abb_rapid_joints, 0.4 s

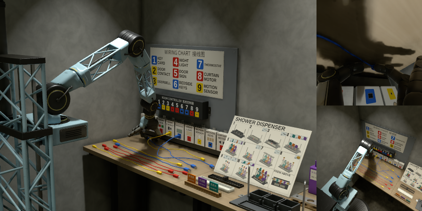R joints 7 58 21 94 3 11 -115, 846 186 15, 31 32 -90, -42 89 17, 24, tips 0 -25 158, 30 125 157, 0 23 160, -30 123 159. Torso joints 510. Base. Camera -885 -1632 700, 69 70 -18, 71 -70 0
MoveAbsJ [7.0,57.8,21.0,93.9,3.2,10.8,-114.8], vmax, fine, tool0;
g_MoveTo 24.0;
Set_thumb [0.0,-24.8,157.8];
Set_index [30.3,124.8,156.9];
Set_middle [0.0,22.6,159.9];
Set_ring [-30.3,122.6,158.9];
Set_torso [509.7];
Set_base [0.0,0.0,0.0];

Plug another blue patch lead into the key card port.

MoveAbsJ [7.5,56.6,21.5,99.1,2.8,6.8,-114.3], vmax, fine, tool0;
Set_thumb [0.0,-24.6,157.9];
Set_index [30.3,125.3,156.5];
Set_middle [0.0,23.4,159.9];
Set_ring [-30.3,125.4,156.9];
Set_base [-0.1,0.0,0.0];
